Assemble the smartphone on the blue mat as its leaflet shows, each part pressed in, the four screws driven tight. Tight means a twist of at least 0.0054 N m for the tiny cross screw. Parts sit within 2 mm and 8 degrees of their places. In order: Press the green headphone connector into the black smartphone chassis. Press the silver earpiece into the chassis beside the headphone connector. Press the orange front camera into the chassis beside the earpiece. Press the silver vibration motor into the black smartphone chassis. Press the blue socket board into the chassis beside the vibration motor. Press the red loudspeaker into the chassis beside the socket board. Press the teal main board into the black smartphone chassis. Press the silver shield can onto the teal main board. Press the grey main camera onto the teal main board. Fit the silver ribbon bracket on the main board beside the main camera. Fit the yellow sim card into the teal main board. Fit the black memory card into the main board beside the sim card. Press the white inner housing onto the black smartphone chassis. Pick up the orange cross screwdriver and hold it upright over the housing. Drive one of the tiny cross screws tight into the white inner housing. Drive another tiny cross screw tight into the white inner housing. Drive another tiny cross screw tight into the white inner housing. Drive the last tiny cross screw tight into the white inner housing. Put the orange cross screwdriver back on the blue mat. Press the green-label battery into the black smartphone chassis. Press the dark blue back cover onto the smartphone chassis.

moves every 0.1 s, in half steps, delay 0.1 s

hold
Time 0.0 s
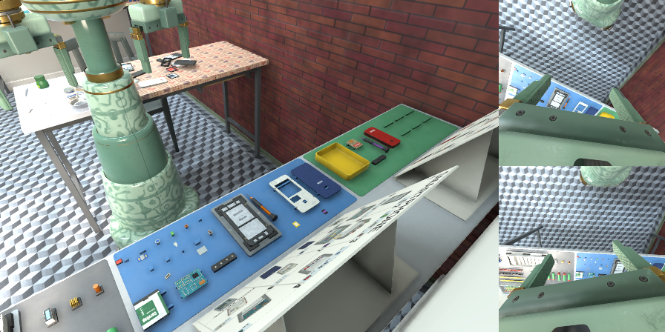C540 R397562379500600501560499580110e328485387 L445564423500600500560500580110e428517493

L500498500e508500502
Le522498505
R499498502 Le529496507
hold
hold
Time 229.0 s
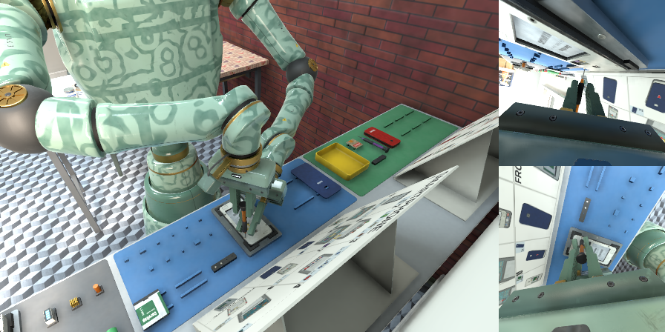C540 R492612348500600500407500537017e420551336 L491627346464545418592500460016e534583457

L489500507
L489500496
L490500486
L487500479
L486500477
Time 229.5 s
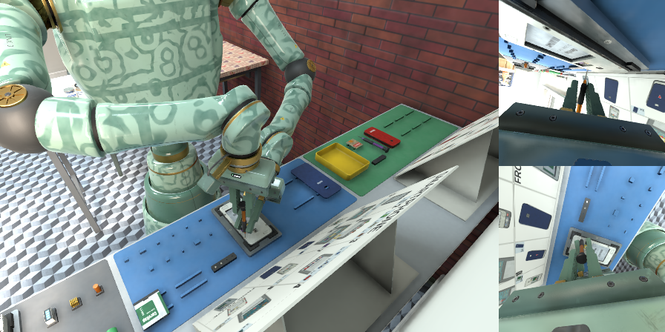C540 R492612348500600500407500537017e420550336 L489627346464545418592500460016e533584457

L486498477
L488498478
L489498480
L491500483
R500504500 L500500487
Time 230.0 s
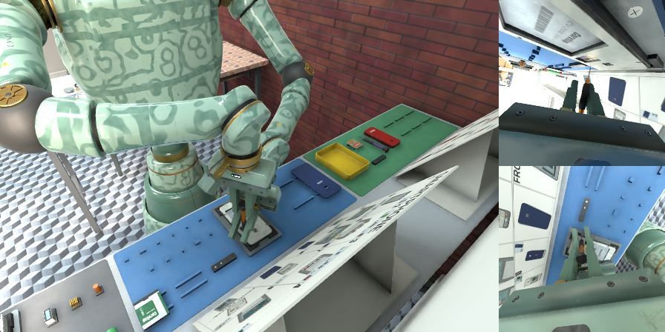C540 R492612348499600500407499537017e420551336 L486627340464545418592500460017e530584451

L509498492
L514498502
L510500514
L509500519
L510500522
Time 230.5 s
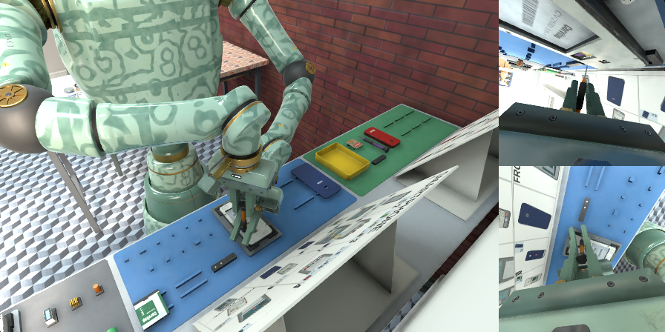C540 R492612348499600501407499537017e420551337 L488627340464545418592500460016e531583450

L506500514
hold
hold
hold
hold
L505498512
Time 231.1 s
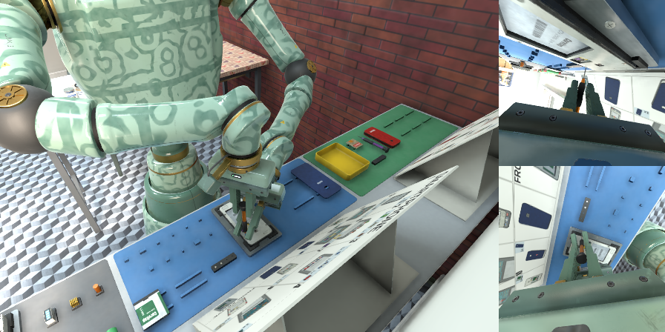C540 R492612348500600500407500537017e420551336 L489627343464545418592500460016e533583453

L508500521
L510500522
L505500516
L498500512
L489500507
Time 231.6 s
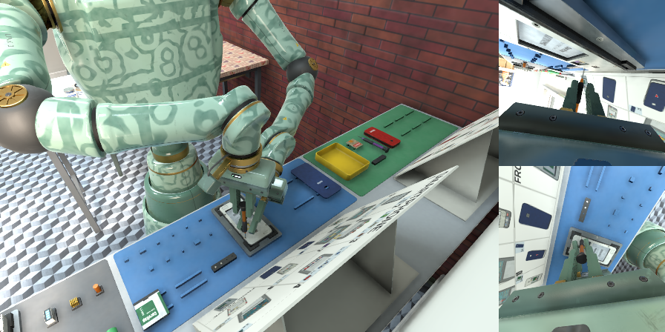C540 R492612348500600500407500537017e420551336 L491627347464545418592500460016e535583457

L488498498
L489500488
L487500479
L486500477
L486498477
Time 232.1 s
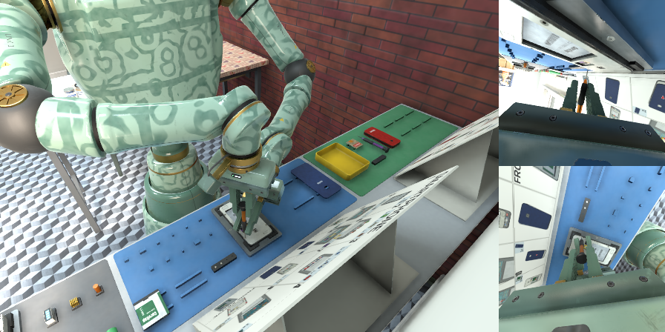C540 R492612348499600500407499537017e420551336 L489627345464545418592500460017e532584456

L486498477
L488498478
R500504500 L491500483
L497500489
L504500495
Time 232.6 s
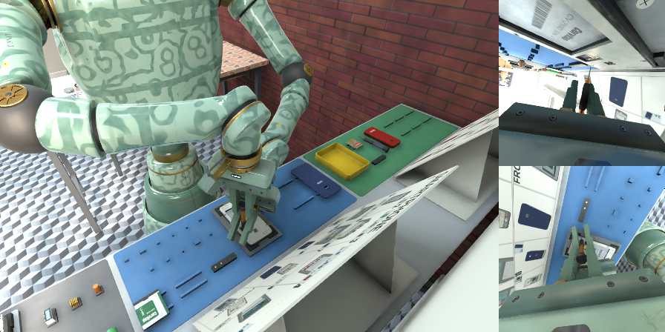C540 R491612348499600500407499537017e421550337 L486627339464545418592500460016e530584450

hold
hold
hold
R501498502 L508498515
R503494503 L513498531
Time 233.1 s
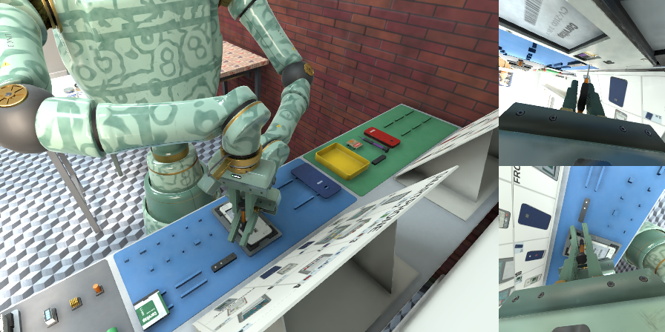C540 R492612348499600500407499537017e421551337 L486627339464545418592500460016e530584449

R503492505 L512500531
L508500521
L503500509
R498498499 L501498504
hold
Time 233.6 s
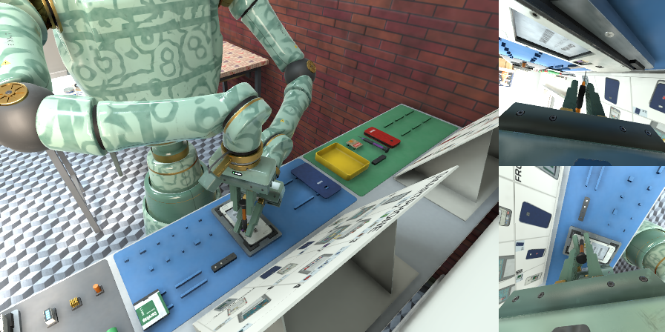C540 R492611348499600500407499537017e421550336 L489627345464546418592500460016e533584455

hold
hold
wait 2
R500502500 L500502500
R501502498 L501502502
R501504498
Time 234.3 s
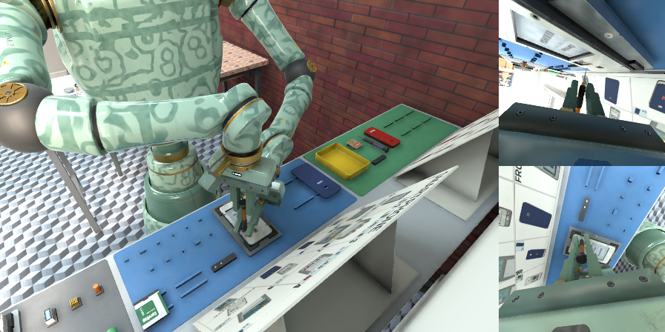C540 R492611348499600500407499537017e421550336 L489627345464545418592500460016e533584455

R500504500 L499500502
hold
R498502499
R498504499 L498500501
L495500503
R500504500
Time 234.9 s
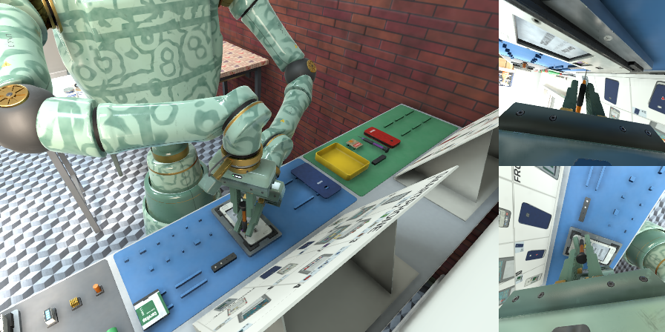C540 R492612348500600500407499537017e421551337 L489628345464545418592500460016e533584456

L496498501
hold
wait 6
L496500499
L495500496
L494498494
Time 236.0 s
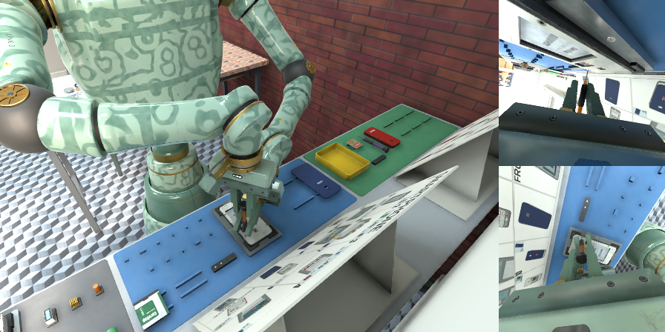C540 R492612348499600500407499537017e421551337 L489628345465545418592500460017e532584456

L494498494
hold
L495500496
L497500497
L501500498
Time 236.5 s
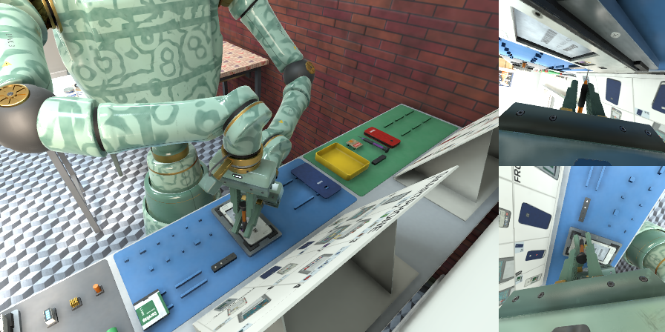C540 R492612348499600500407499537017e421551337 L488627344465545418592500460017e532584455

R500502500 L502500499
R500500500 L504500499
R499494502 L505500504
R499490502 L505498510
R499490502 L503498509
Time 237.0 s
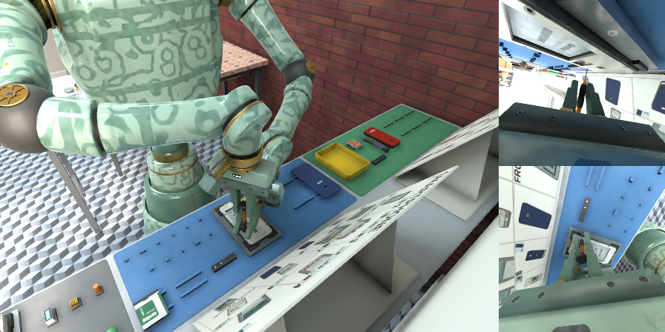C540 R492611348499600500407499537017e421550337 L489628344464545418592500460016e533584455

R499492502
R499496502
hold
hold
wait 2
R493494483 L507500519
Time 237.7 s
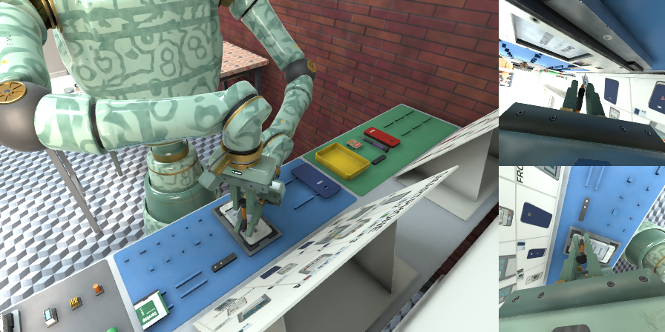C540 R492610348499600500407499537017e421549336 L489627345464545418592500460016e533584456

R481488467 L515500540
R465488456 L520500558
R453492454 L518500570
R453502456 L512500583
R461510465 L507500588
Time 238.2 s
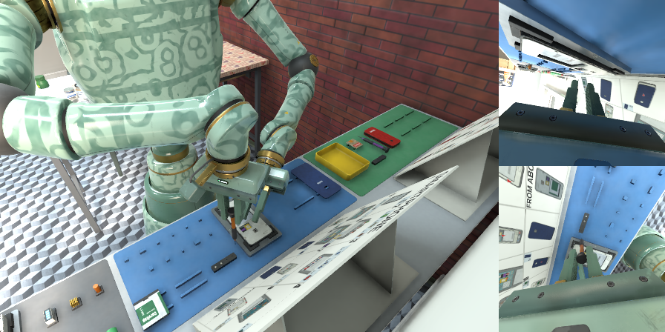C540 R485608340500600500407500537017e413548332 L493628357465546418592500460016e537582467

R475514478 L501500584
R489516488 L501500573
R497512495 L499500556
L500502542
R500500500 L500500527
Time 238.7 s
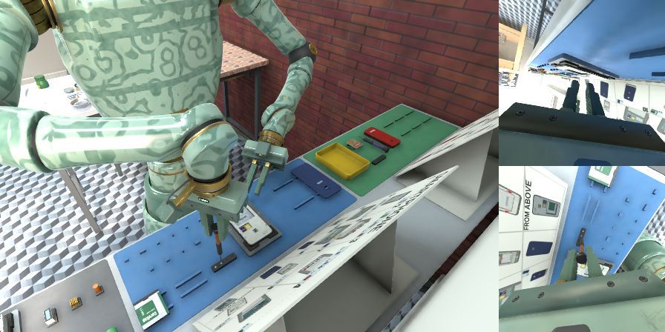C540 R480612334499600500407499537017e408550331 L494627377464546418592500460016e538580486

L500498515
L498500506
L499502502501500498500
L499500502
hold
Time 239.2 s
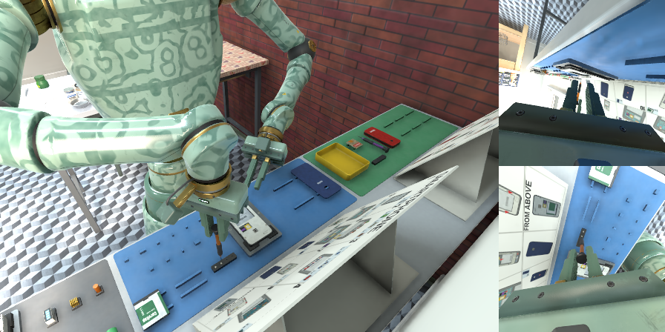C540 R480612334499600500407499537017e408550331 L494628381465546418592500460016e538579490

hold
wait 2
R498502499
R496506499
R496506499
R498504499
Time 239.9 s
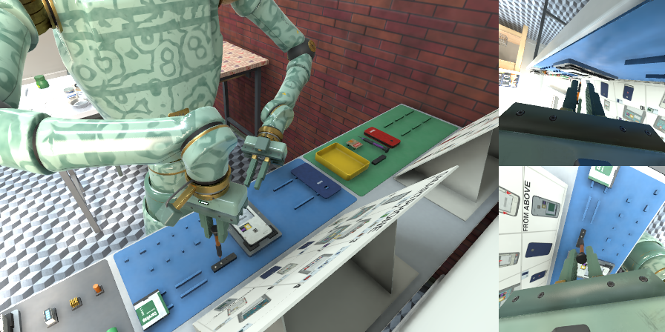C540 R479613334499600500407499537017e407551331 L494628381465546418592500460016e538579490

R500504500
R500504500
R499504502
R499504502
R500504500
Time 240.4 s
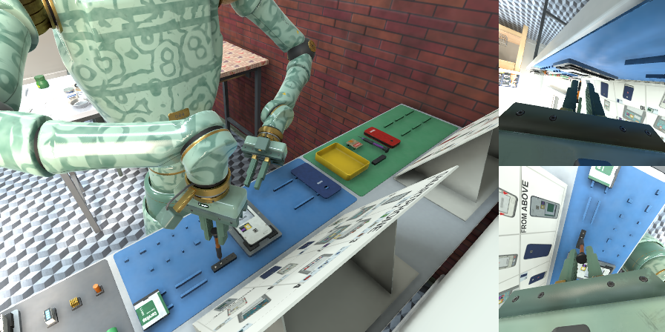C540 R479614334499600500407499537017e407551331 L494628381465546418592500460016e538579490

R500500500
hold
hold
hold
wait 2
R500498500
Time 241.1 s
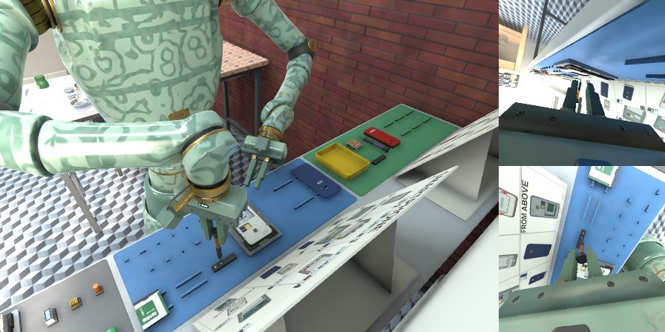C540 R479614334499600500407499537017e407551331 L494628381465546418592500460016e538579490

R500496500
R499494502
R499492502
R499492502
R501490502
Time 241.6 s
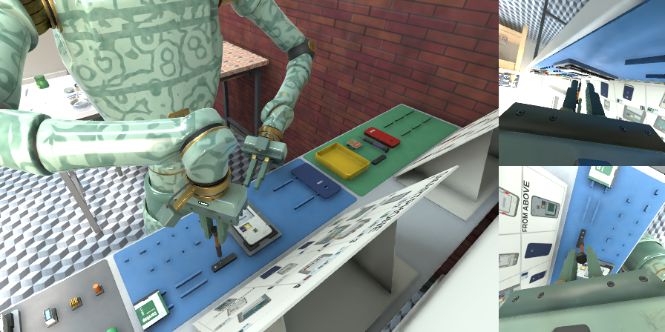C540 R479613334499600500407499537017e407551331 L494628381465546418592500460016e538579490

R501492502
R501494502
hold
hold
hold
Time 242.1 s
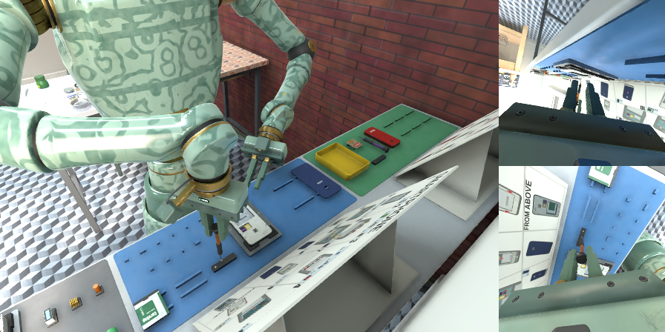C540 R480611334499600500407499537017e408550331 L494628381465546418592500460016e538579490

hold
hold
hold
hold
hold
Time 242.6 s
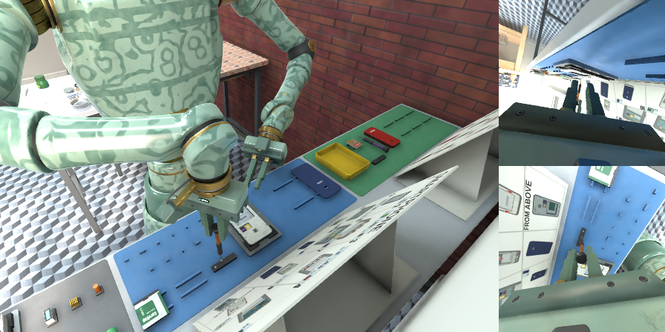C540 R480611334499600500407499537017e408550331 L494628381465546418592500460016e538579490

R502486513 L495500490
R508474528 L491498483
R516480551 L493498483
R521492573 L497500489
R525498589 L497500495
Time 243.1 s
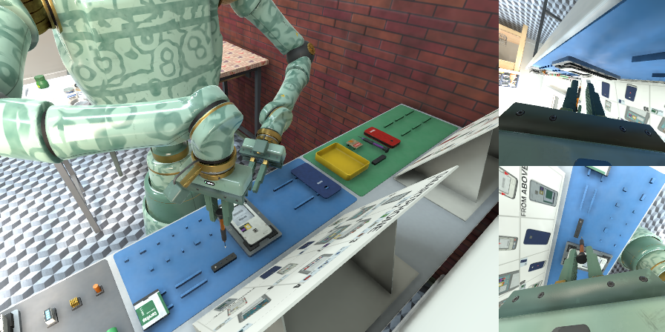C540 R482608342499600500407499537017e410548331 L493627378465546418592500460016e537581488

R528498594
R528498594
R527498590
R524500578
R519500562
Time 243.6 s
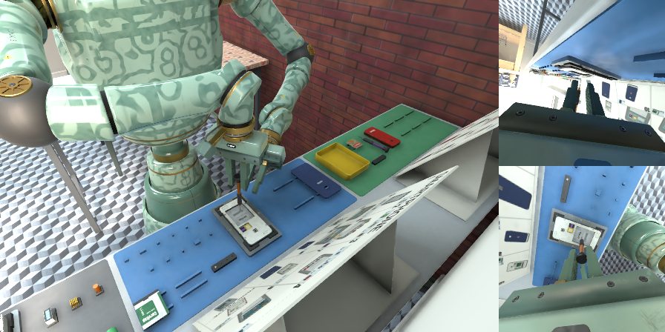C540 R489608366499600500407499537017e422548337 L493628377465546418592500460016e537581487

R510506541
R506510521
R502510507
R499504502
R499500502
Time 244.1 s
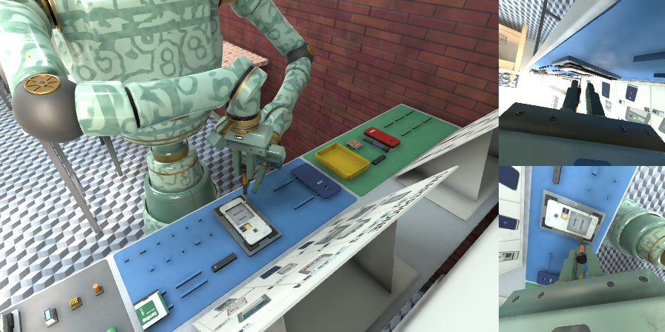C540 R492610374499600500407499537017e428549341 L493628377465546418592500460016e537581487

hold
hold
hold
hold
hold
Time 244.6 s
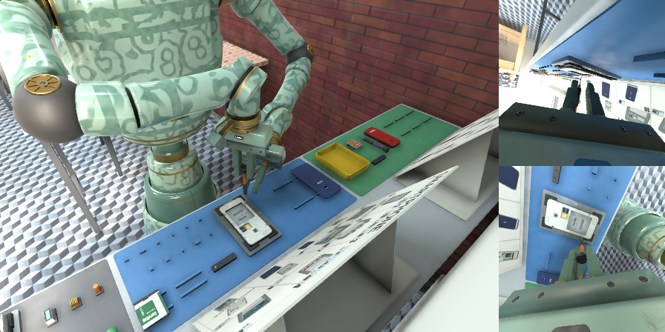C540 R492610374499600500407499537017e428549341 L493628377465546418592500460016e537581487

hold
hold
hold
hold
hold
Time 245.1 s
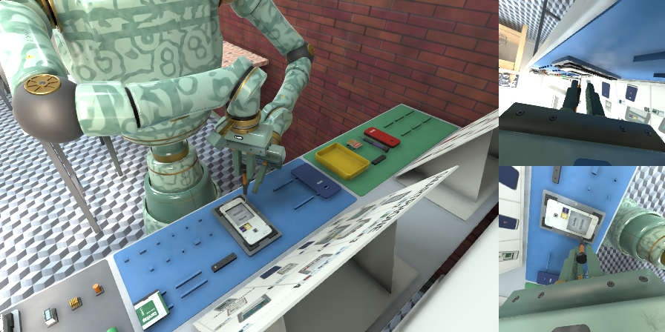C540 R492610374499600500407499537017e428549341 L493628377465546418592500460016e537581487

hold
R498502499
R499504498
R498504499
R500504500
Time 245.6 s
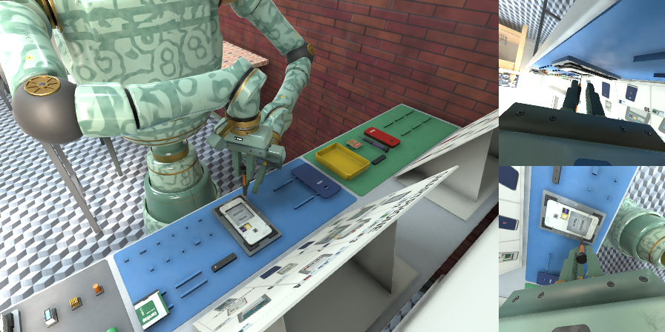C540 R492610374499600500407499537017e428549341 L493628377465546418592500460016e537581487

R499504502
R499504502
hold
R498504499
R500500500
hold
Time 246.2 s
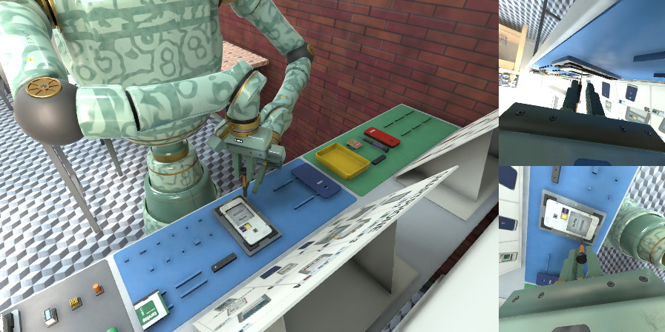C540 R492611374499600500407499537017e428550341 L493627378465546418592500460016e537581487

hold
hold
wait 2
L494498492
R498502499 L489496482
R498504499 L487496479
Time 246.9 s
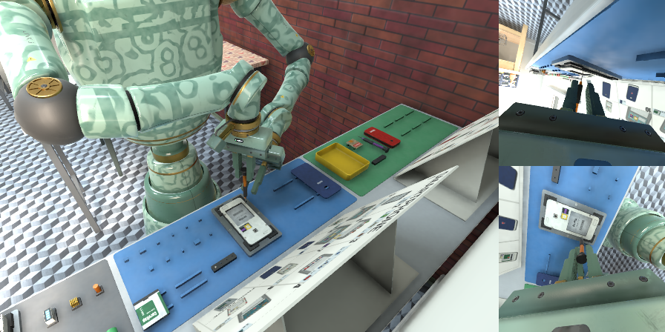C540 R492611374499600500407499537017e428550341 L492627376465546418592500460016e537581486

L490498484
L492498491
L492498498
L491498495
L491500487
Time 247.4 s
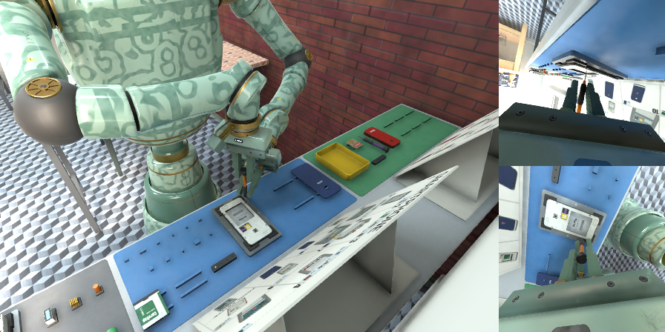C540 R492611374499600500407499537017e428550341 L490627373465546418592500460016e535584484

L489500480
L488498478
L489498476
L489500476
L489500480
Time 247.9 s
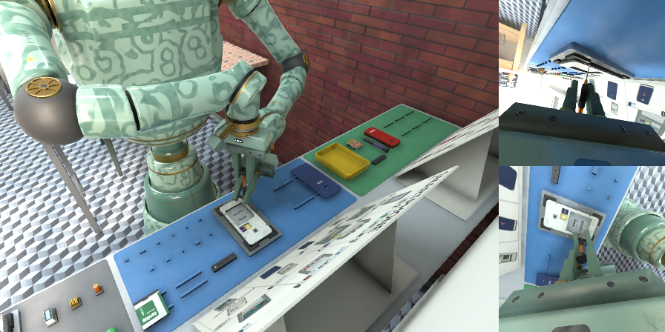C540 R492611374499600500407499537017e428550341 L487627368465546418592500460016e533586479

R500504500 L493498483
L502498488
L511498493
L511500504
L509500513
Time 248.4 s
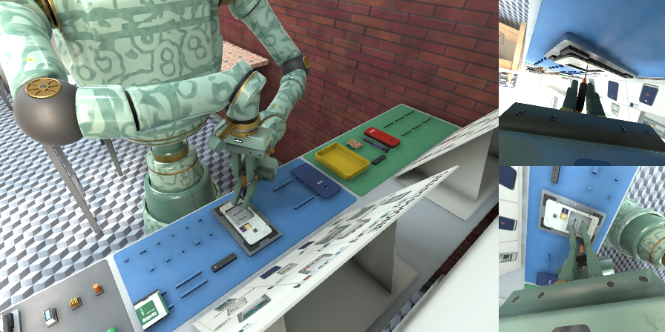C540 R492611374499600501407499537017e428550341 L487627364465546418592500460016e533587475

L511500520
L511500524
L511500524
L511500524
L510498522
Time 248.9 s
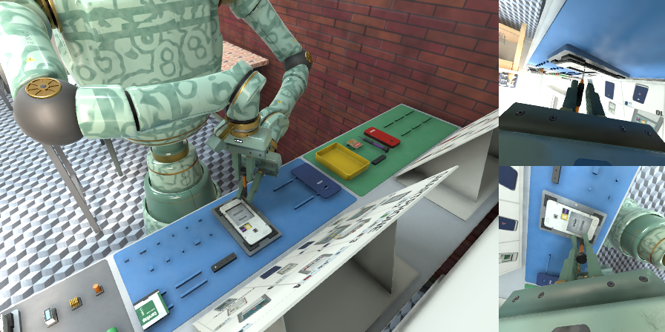C540 R492612374499600500407499537017e428550341 L490627370465546418592500460016e535585480

L507500517
L498500512
R499504502 L489500507
L486500498
L490500486
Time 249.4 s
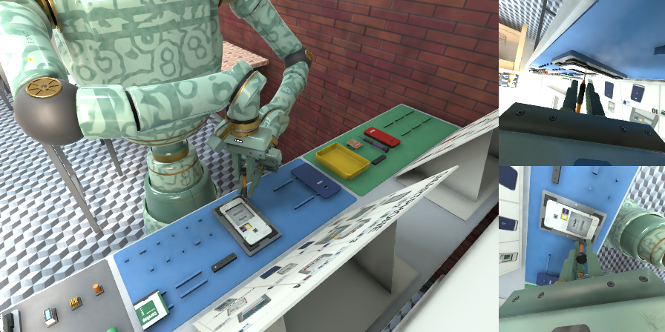C540 R492612374499600500407499537017e428550341 L490627373465546418592500460016e535584484

L489500480
L488498478
L489498476
L489500476
L490500478
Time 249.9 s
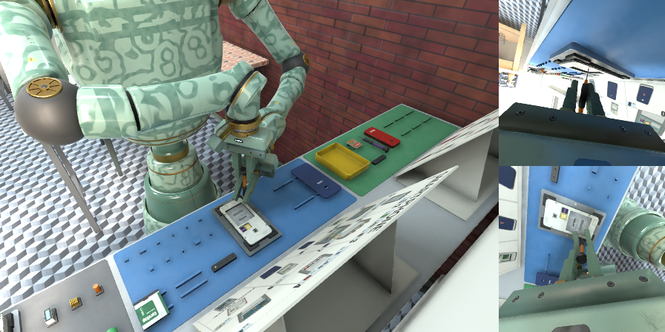C540 R492612374499600501407499537017e428550341 L487627368465546418592500460016e533586479

L493500483
L502498488
L511498493
L511500504
L509500513
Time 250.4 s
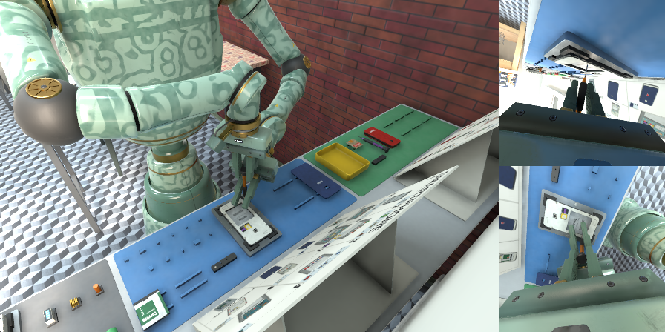C540 R492612374499600500407499537017e428550341 L487627364465546418592500460016e533587475

R498504499 L511500520
L509500524
L511500524
L511500524
L510498522
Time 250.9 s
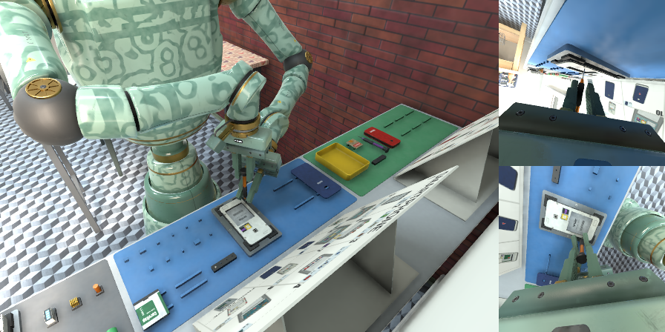C540 R492612374500600500407500537017e428550341 L490627370465546418592500460016e535585480

L507500519
L498500512
L489500507
L487498496
L491500487
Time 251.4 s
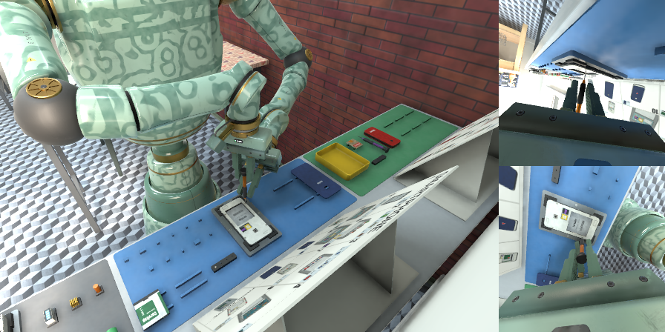C540 R492612374499600500407499537017e428550341 L490627373465546418592500460016e535584484

L491500481
L488498478
L489498476
R500504500 L489500476
L492500479
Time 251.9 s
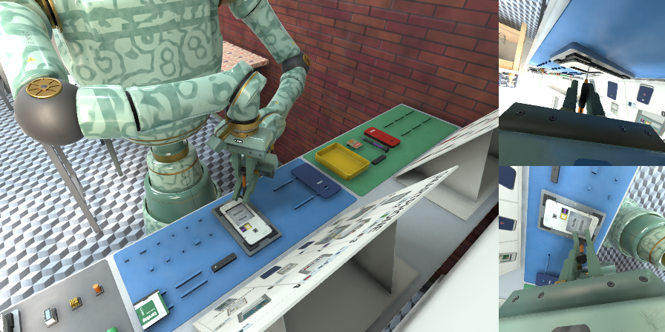C540 R492612374499600501407499537017e428550341 L487627368465546418592500460016e533586479

L493500483
L502500488
L511498493
L511498504
L509500513
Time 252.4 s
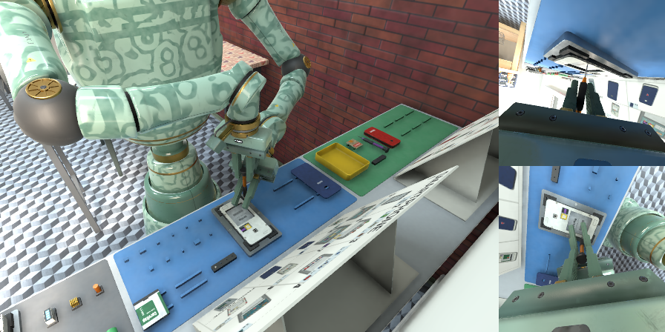C540 R492612374499600500407499537017e428551341 L487627364465546418592500460016e533587475

L511500520
L510500522
L506500514
hold
hold
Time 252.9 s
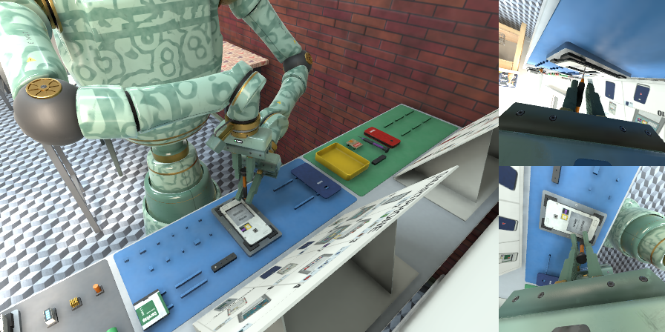C540 R492612374500600500407500537017e428550341 L489627368465546418592500460016e534585479

hold
hold
L505500512
L508500521
L510500522
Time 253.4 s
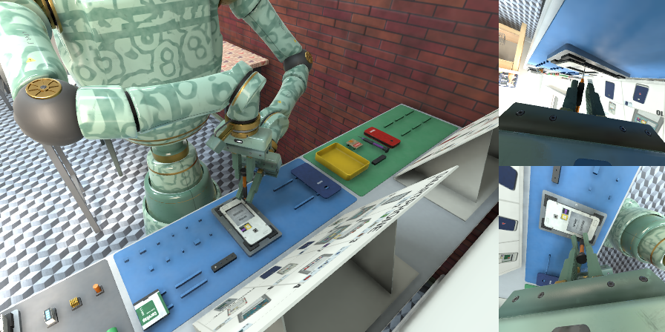C540 R492612374500600500407500537017e428550341 L490627370465546419592500460016e535585480

R499504502 L507498517
L498500514
L489500509
L488500498
L491500487
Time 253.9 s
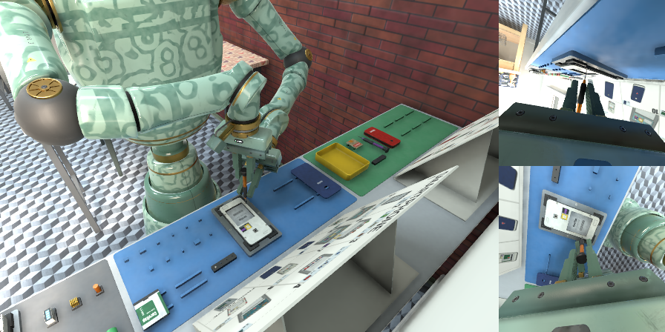C540 R492612374499600500407499537017e428550341 L490627374465546418592500460016e535584484

L489500480
L487498475
L487498475
L489498476
L490498478
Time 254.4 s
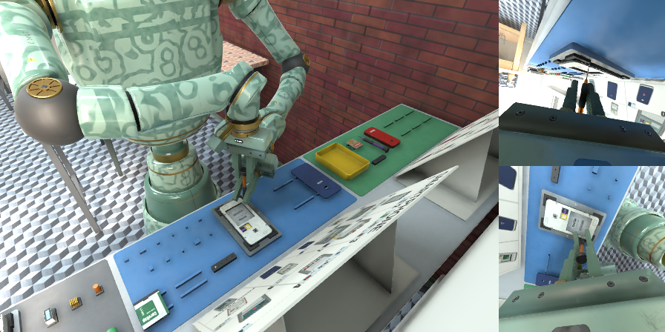C540 R492612374499600500407499537017e428550341 L487627368465546418592500460016e533586479

L493500483
L499500489
L504500493
R500504500
hold
